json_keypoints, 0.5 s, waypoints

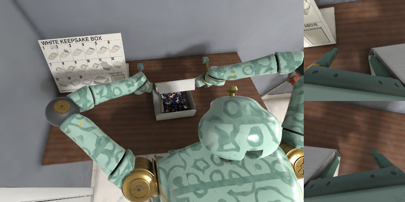R 598 -111 85, 56 3 -83, 30 -94 17, 97. L 597 205 85, 53 -3 -85, -32 -93 -16, 97. Base. Camera 108 194 764, 50 -4 -87, -13 -99 -2
{"right": {"points": [530.7, -114.7, 184.3, 580.1, -56.6, 74.7, 614.9, -166.3, 94.5]}, "left": {"points": [532.7, 209.0, 186.6, 578.0, 150.1, 75.6, 615.4, 259.5, 94.7]}, "base": [0.0, 0.0, 0.000]}

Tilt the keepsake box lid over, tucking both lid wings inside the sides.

{"right": {"points": [549.7, -115.8, 189.7, 578.1, -53.6, 74.7, 619.0, -163.7, 85.9]}, "left": {"points": [550.6, 209.8, 190.1, 575.2, 147.5, 74.3, 618.4, 257.3, 85.0]}}
